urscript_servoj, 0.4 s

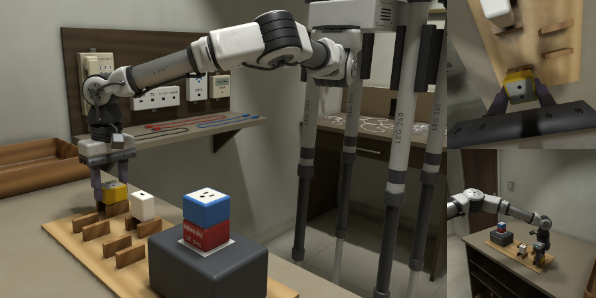R joints -19 103 114 73 70 72 -142, 840 -149 55, 0 1 -100, 100 6 0, 49. Torso joints 632. Camera 1162 596 368, -63 -73 -27, -75 66 1
servoj([-0.3327, 1.7983, 1.9902, 1.2817, 1.2205, 1.2531, -2.4752])
rq_move(140)
set_torso([0.632])

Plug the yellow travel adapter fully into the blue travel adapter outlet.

servoj([-0.3342, 1.8055, 1.9851, 1.2829, 1.2156, 1.2605, -2.4743])
rq_move(164)
